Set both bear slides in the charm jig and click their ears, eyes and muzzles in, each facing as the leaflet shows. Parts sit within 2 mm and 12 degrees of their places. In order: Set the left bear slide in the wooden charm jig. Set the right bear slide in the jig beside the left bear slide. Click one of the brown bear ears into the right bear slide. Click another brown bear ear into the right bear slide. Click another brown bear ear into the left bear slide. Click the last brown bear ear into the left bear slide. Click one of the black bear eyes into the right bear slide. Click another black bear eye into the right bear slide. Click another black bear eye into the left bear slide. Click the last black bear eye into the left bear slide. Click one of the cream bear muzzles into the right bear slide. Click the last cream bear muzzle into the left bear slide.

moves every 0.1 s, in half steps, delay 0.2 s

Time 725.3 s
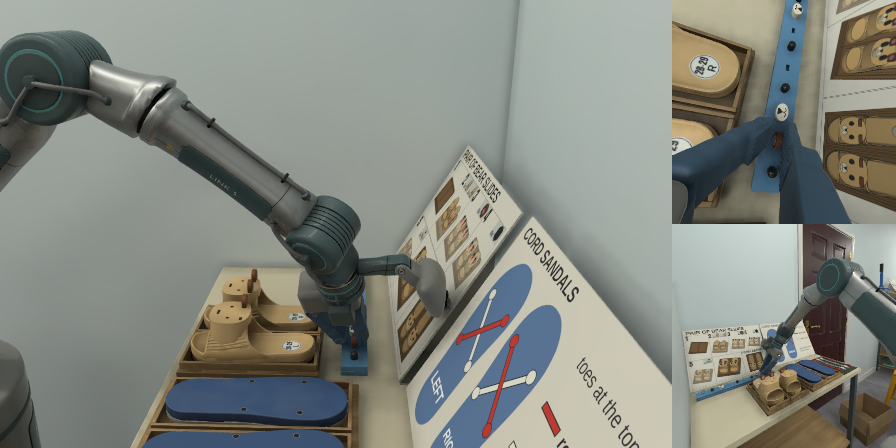C519 R508622464520586548598486485013e414518442

R498496501500500500500
hold
hold
hold
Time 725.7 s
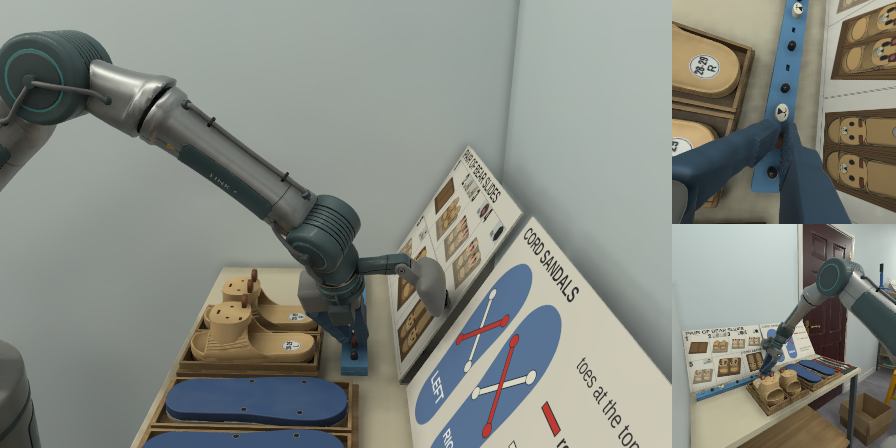C519 R508622464520586547598486485006e414518442

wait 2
R498492501
R498486501
R496482501
R496480499
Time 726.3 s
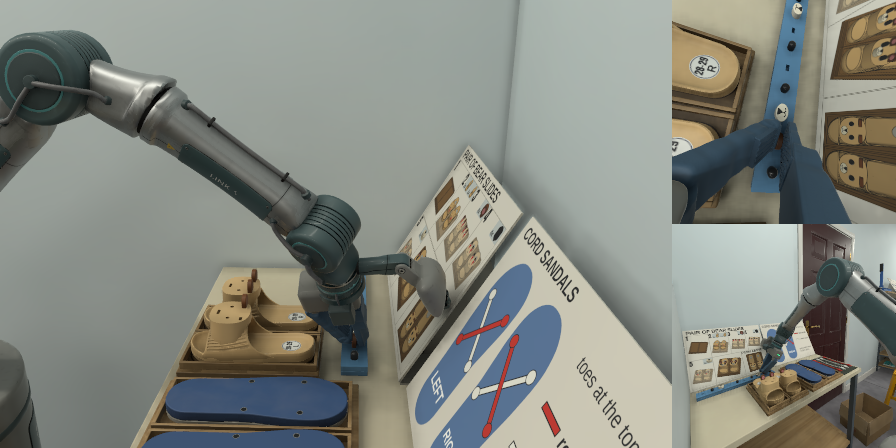C519 R508621464520586547598486485006e413518442

R498474499
R498460499
R490434497
R479410494
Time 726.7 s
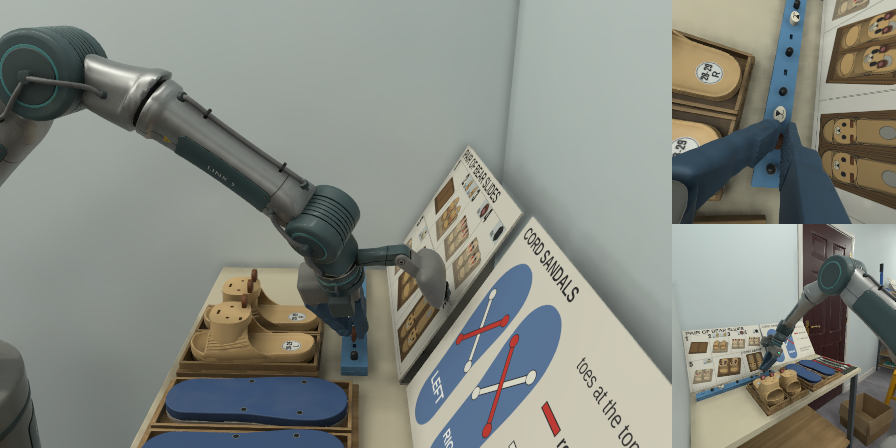C519 R508617464520586547598486485006e411516443

R455400482501500498500
R431408471499500498500
R407430460499500496500
R394454456499500496500
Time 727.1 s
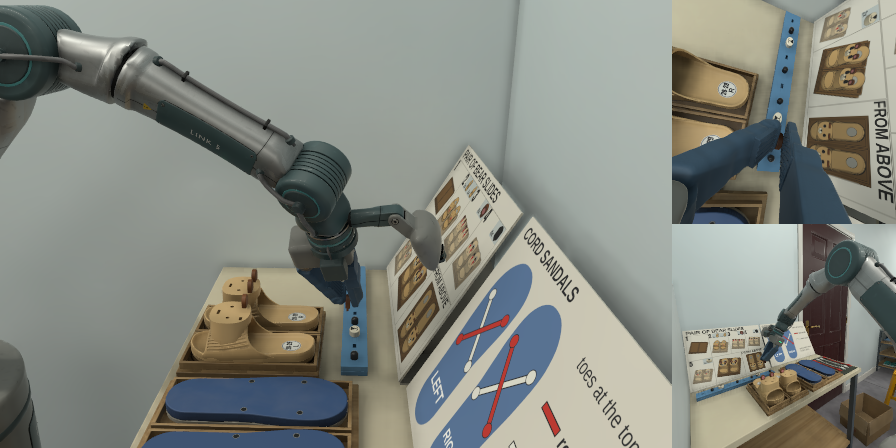C519 R502600461521586547598485485006e399506442

R389474451499500496500
R389486451
R396498455499498498500
R409506461
